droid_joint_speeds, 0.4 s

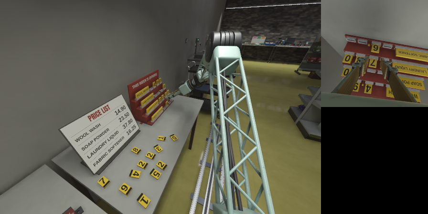R joints 32 53 78 66 52 62, 1022 -331 134, 60 48 -64, -65 76 -4, 48. Torso joints 38. Base. Head -23 32. Camera 62 175 689, 78 -33 -53, -39 -92 0

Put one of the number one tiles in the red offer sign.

[-0.29, -0.37, 0.46, -1.09, -0.41, 0.82, 0.73, 0.000, 0.000, 0.000, 0.000, 0.00, 0.00]
